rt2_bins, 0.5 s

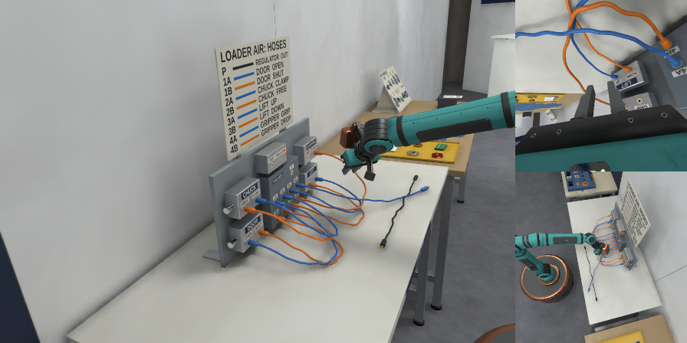R 716 41 147, 62 -35 -71, 49 87 0, 24. Camera 63 1135 650, 66 -66 -36, -73 -68 -8

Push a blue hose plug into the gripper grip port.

0 99 75 120 129 127 57 199
